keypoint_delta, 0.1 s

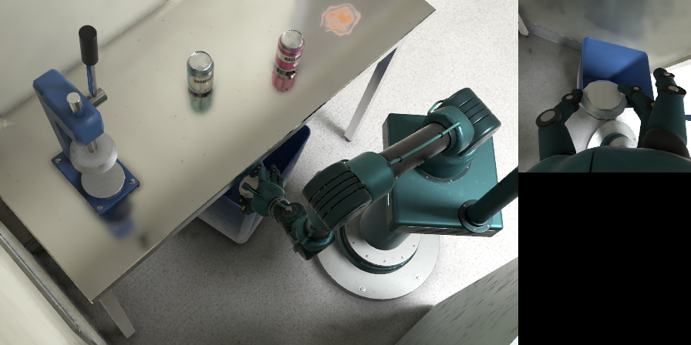R 120 1736 663, -41 66 63, 52 -39 76, 61, tips 0 -44 144, 35 78 145, 12 28 146, -12 41 147, -35 78 145. Camera 2373, 8 92 38, 100 -8 0

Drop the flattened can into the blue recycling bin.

R490539551519502509500511488t500508500i500500500r500486498l500500500
